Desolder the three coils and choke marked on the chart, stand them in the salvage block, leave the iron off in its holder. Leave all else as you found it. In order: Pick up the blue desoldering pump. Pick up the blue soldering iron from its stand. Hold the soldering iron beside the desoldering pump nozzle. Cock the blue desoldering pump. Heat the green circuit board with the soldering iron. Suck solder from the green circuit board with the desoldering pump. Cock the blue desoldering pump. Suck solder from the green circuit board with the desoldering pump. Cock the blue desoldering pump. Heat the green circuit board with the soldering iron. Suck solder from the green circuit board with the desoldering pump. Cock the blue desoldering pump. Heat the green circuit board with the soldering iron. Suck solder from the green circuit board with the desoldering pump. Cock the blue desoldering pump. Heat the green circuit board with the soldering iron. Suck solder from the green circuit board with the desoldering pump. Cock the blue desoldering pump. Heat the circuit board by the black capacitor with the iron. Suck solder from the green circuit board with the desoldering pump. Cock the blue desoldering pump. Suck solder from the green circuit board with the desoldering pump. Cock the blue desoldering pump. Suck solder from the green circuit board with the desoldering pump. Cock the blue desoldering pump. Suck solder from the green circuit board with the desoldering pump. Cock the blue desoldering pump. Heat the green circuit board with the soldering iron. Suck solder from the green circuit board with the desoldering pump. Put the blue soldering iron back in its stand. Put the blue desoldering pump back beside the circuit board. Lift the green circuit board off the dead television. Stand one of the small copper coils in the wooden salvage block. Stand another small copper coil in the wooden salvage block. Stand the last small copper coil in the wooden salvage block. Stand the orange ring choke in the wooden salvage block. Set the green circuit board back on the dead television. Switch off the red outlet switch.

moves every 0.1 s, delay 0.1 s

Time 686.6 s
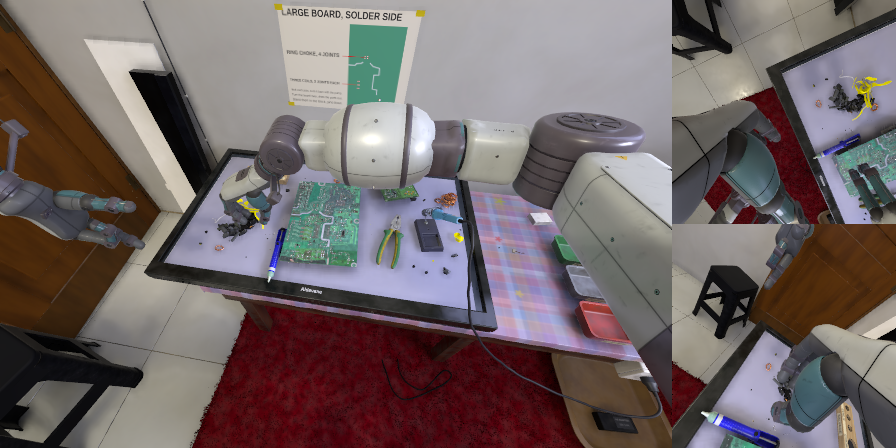C552 R445630359500600506401499517030t521533653i530583655m506584654e580562328 L392610333591541502541409501083t521514652i522375654m508446593e324539224 E500552

B530538483
B530537482
B529536483
B527534484
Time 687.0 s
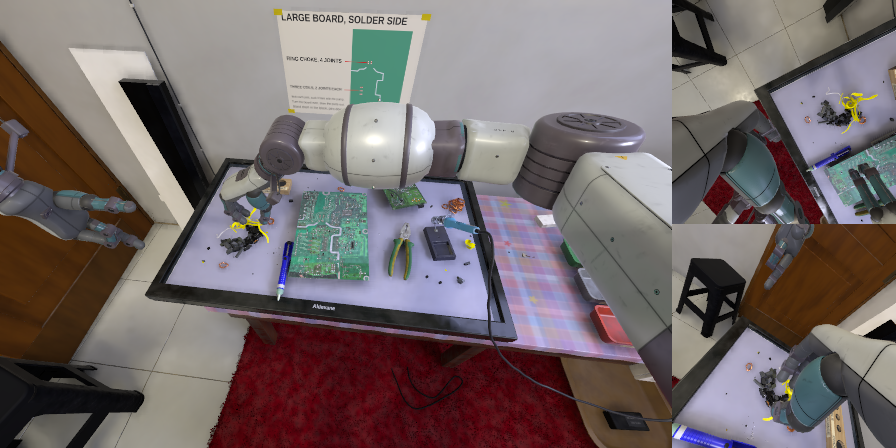C552 R446630359500600506401499517030t521533653i530583655m506584654e580562328 L392610333591540502540409501083t521514652i522375654m508446593e324539224 E500552

B525532486
B521528487
B517523490
B513516492
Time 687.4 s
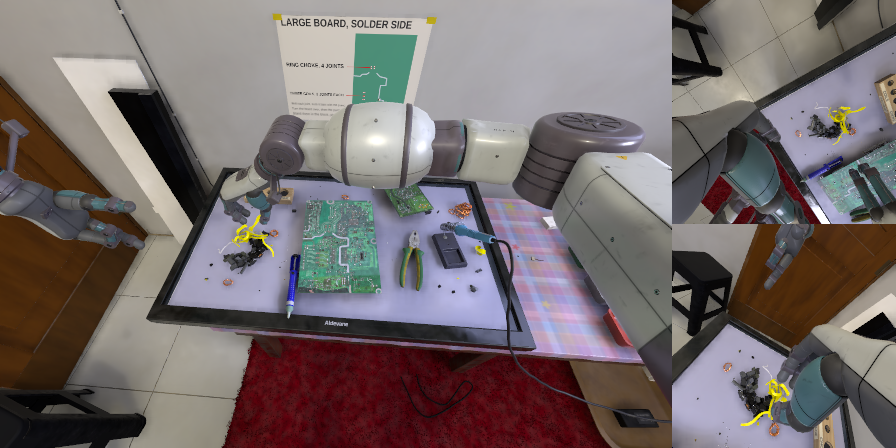C552 R446630359500600506401500517030t521533653i530583655m506584654e581562327 L392611333591540502540408501083t521514652i522375654m508446593e325539223 E500552

B509510495
hold
hold
hold
